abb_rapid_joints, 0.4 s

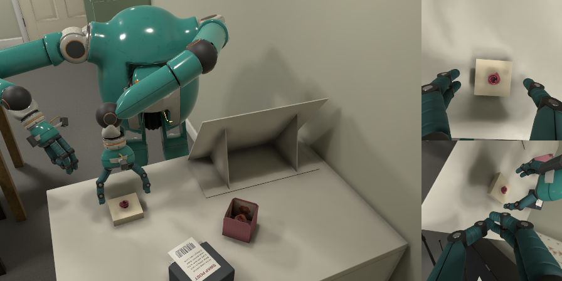R joints 21 83 -5 126 89 -56 -7, 438 -268 138, 43 47 -77, 51 58 64, 0, tips 0 -4 143, 12 4 146, -12 4 146. L joints 118 11 -102 71 -87 66 7, 509 -124 77, 30 5 -95, 21 -98 2, 112, tips 0 65 146, 12 -64 147, -12 -64 147. Torso joints 461. Base. Camera 1301 -62 854, -77 19 -61, 22 98 2
T_ROB_R: MoveAbsJ [21.0,83.0,-5.2,125.7,88.8,-55.9,-7.1], vmax, fine, tool0;
T_ROB_R: g_MoveTo 0.0;
T_ROB_R: Set_thumb [0.0,-3.9,143.3];
T_ROB_R: Set_index [11.5,3.9,146.1];
T_ROB_R: Set_middle [-11.5,3.7,146.3];
T_ROB_L: MoveAbsJ [118.5,10.9,-101.8,70.7,-86.7,66.5,7.2], vmax, fine, tool0;
T_ROB_L: g_MoveTo 112.0;
T_ROB_L: Set_thumb [0.0,65.5,145.6];
T_ROB_L: Set_index [11.5,-63.6,146.9];
T_ROB_L: Set_middle [-11.5,-63.6,146.7];
Set_torso [460.6];
Set_base [0.0,0.0,0.0];

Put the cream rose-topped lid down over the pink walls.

T_ROB_R: MoveAbsJ [20.9,83.0,-5.1,125.7,88.8,-55.8,-7.1], vmax, fine, tool0;
T_ROB_R: Set_thumb [0.0,-4.0,143.6];
T_ROB_R: Set_index [11.5,2.1,145.4];
T_ROB_R: Set_middle [-11.5,3.5,145.5];
T_ROB_L: MoveAbsJ [118.4,10.1,-102.0,70.9,-87.6,65.9,7.5], vmax, fine, tool0;
T_ROB_L: g_MoveTo 111.8;
T_ROB_L: Set_thumb [0.0,65.4,145.6];
T_ROB_L: Set_index [11.5,-63.4,146.8];
T_ROB_L: Set_middle [-11.5,-64.0,146.7];
Set_base [-0.1,0.0,0.0];
